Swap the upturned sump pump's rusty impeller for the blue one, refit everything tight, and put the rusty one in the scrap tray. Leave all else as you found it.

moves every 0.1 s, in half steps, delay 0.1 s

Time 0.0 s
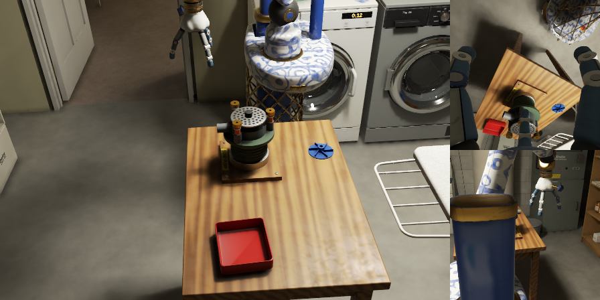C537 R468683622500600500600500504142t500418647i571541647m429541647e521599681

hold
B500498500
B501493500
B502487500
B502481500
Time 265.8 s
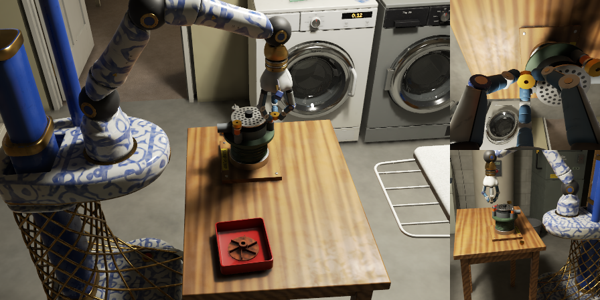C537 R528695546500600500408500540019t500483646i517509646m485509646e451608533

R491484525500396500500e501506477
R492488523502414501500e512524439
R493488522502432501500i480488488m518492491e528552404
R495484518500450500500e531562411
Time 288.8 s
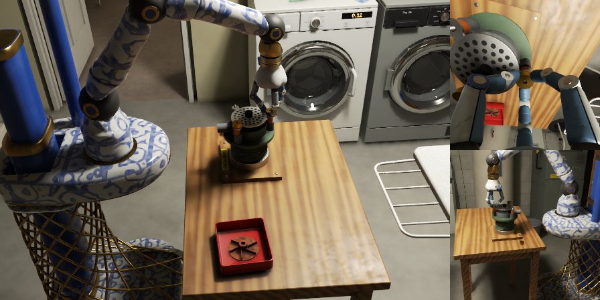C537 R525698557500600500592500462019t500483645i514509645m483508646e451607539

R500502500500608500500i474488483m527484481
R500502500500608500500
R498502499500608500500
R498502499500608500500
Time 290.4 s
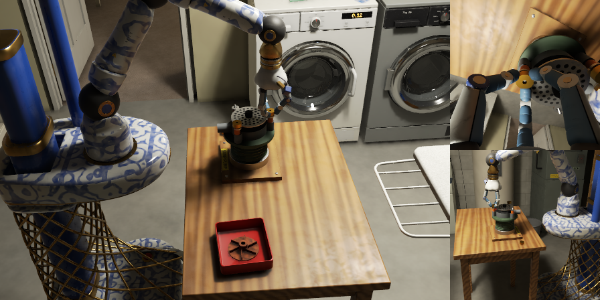C537 R525698556500600501401500514019t500483645i516506645m486510645e449609569

hold
R499506502i470495484m523480482
R500500500500500500500
hold
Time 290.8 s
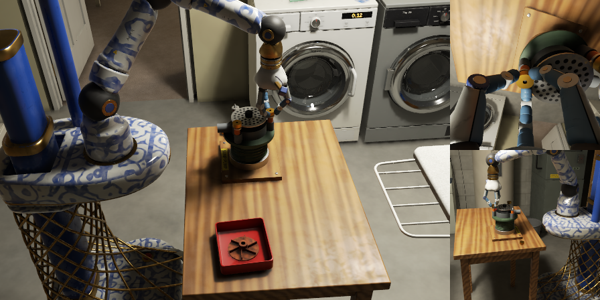C537 R525698556500600500403500523019t500483645i517505645m486511645e450614578

Ri470496483m523478481
hold
hold
Rt500519490i471494484m523481483
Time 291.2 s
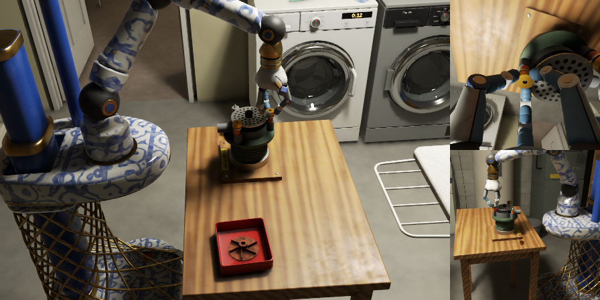C537 R525698556500600500403500522019t500483645i516506645m486510645e449614578

R499500502t500509496i486496494m511490493
R499498502t500499500i500500501m501500500
Ri501501500m499500500
Rt500499500i501501500m499501500
Rt500499499i501502499m498501499
R500496500t500498500i501502500m497501500e501504506
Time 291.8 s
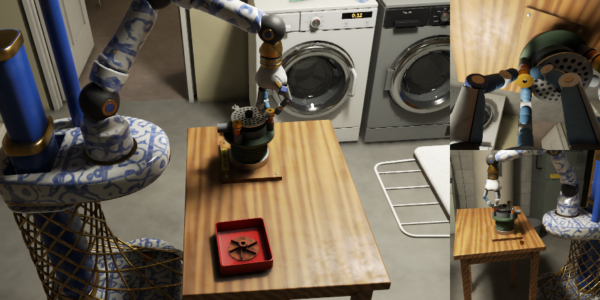C537 R525698556500600500403500522023t500480646i519507646m484511646e449614578

R500482500t500491500i507507500m492504500e497502508
R495468504500496500500t500491501i507507501m492503501e490498508
R474468526500478500500m493502501e469490518
R453476548500456500500i502503501e446476518
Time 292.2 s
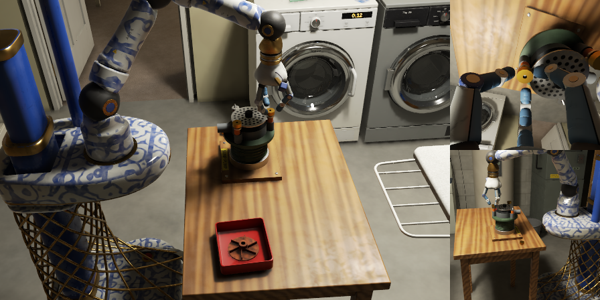C537 R525694557500600500402500521037t500473646i524512646m478514646e448614580

R445490557500430500500
R448502552500408500500i500501500
R455508549500398500500
R457512546500398500500
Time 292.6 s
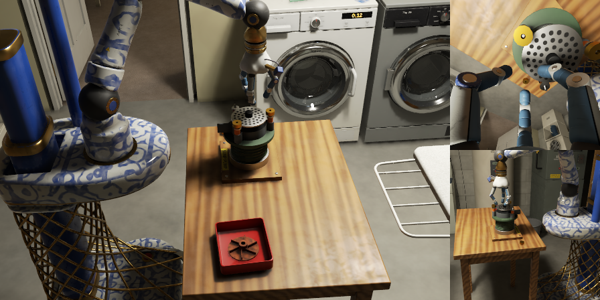C537 R514691568500600500404500471043t500470646i526515647m475515647e436607580

R459518543500398500500
R461522544500396500500
R462526542500398500500
R461530539502398501500
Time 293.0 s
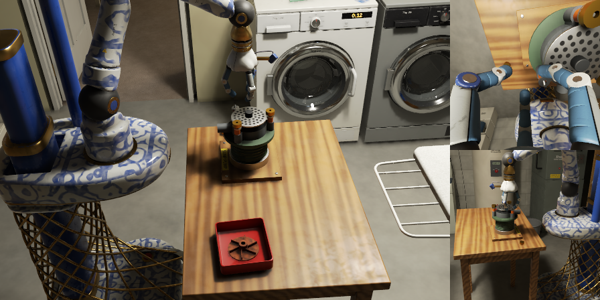C537 R505695578500600500453500412043t500470646i526515647m475515647e429602574

R465536537502396501500
R467540534501398498500
R469544530501398498500
R473546528502398501500
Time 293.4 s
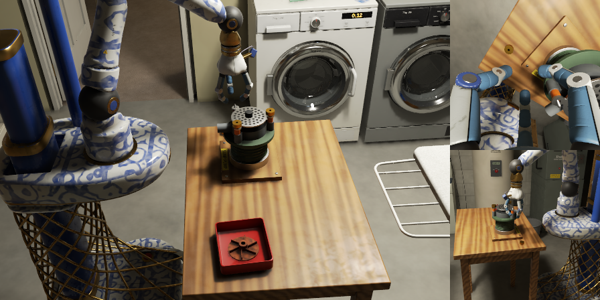C537 R497703587500600499530499405043t500470646i526515647m475515647e427601572

R478552524502398501500
R482554522501398498500
R484558518501400498500
R486562515500406500500
